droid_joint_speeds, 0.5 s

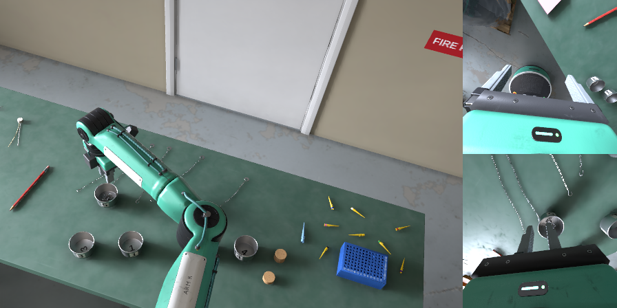R joints 84 43 -77 66 82 -96 -81, 728 -390 84, 0 0 -100, -97 -23 0, 25. L joints 93 12 -77 72 89 -103 62, 664 8 192, 0 0 -100, 2 -100 0, 110. Torso joints 529. Camera -33 -263 1138, 51 -36 -78, -47 -88 10

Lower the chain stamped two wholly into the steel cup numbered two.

[-0.04, -0.43, -0.01, -1.08, -0.12, 0.27, -0.74, 0.77, 0.00, 0.00, 0.00, 0.01, 0.00, 0.00, 0.01, 0.00, 0.001]
